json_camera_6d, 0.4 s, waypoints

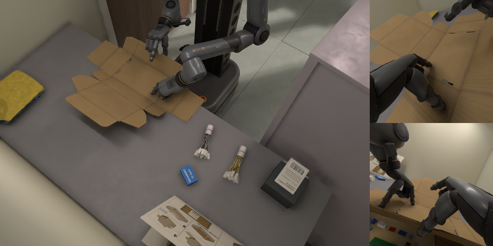R -117 -280 1322, -13 93 34, -50 24 -83, 77, tips 17 -18 120, 29 105 124, 6 44 75, -13 40 67. L -78 -133 1333, -6 26 96, 96 -27 13, 72, tips 18 13 122, 29 -106 123, 6 -44 75, -13 -40 67. Base. Camera 1146, 1 -45 -89
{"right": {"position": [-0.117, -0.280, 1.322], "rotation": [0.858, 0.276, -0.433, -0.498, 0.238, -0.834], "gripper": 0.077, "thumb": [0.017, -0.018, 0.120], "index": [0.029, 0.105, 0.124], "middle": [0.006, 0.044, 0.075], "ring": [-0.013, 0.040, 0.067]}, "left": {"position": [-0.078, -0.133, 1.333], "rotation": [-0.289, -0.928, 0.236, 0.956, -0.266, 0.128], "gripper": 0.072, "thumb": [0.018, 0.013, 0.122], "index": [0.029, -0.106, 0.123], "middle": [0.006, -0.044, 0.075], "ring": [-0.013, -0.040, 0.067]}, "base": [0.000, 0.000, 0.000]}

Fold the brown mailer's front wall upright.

{"right": {"position": [-0.151, -0.247, 1.307], "rotation": [0.792, 0.323, -0.518, -0.610, 0.437, -0.661], "gripper": 0.055, "thumb": [0.017, -0.007, 0.123], "index": [0.029, 0.105, 0.124], "middle": [0.006, 0.044, 0.075], "ring": [-0.013, 0.040, 0.067]}, "left": {"position": [-0.077, -0.129, 1.344], "rotation": [-0.281, -0.931, 0.235, 0.958, -0.257, 0.129], "gripper": 0.057, "thumb": [0.016, 0.002, 0.125], "index": [0.029, -0.104, 0.124], "middle": [0.006, -0.044, 0.074], "ring": [-0.013, -0.040, 0.067]}, "base": [0.000, 0.000, 0.000]}
